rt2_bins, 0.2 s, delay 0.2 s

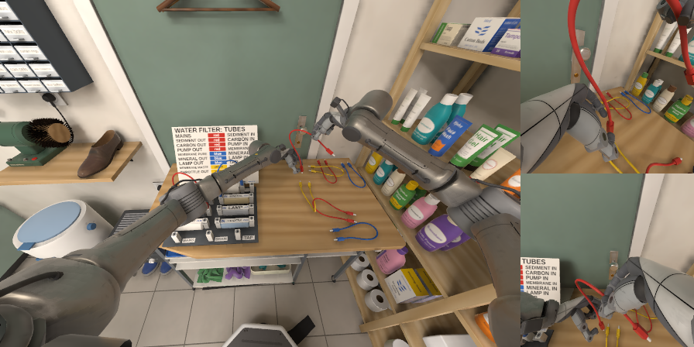R 743 -165 1172, 8 53 -85, 99 -15 -1, 0, tips 19 46 123, 19 60 124, 7 48 68, -11 47 60. L 758 -148 995, -24 -71 -66, -95 30 3, 19, tips 16 -26 122, 17 -76 124, 7 -47 80, -11 -44 71. Base. Head 3 43. Camera 140 3 1535, 72 5 -69, 6 -100 0

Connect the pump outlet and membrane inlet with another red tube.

0 128 128 128 128 128 128 255 128 128 128 128 128 128 128 128 128 128 128 128 128 128 128 128 128 128 207 128 127 128 128 129 128 128 128 128 128 128 128 128 128 128 128 128
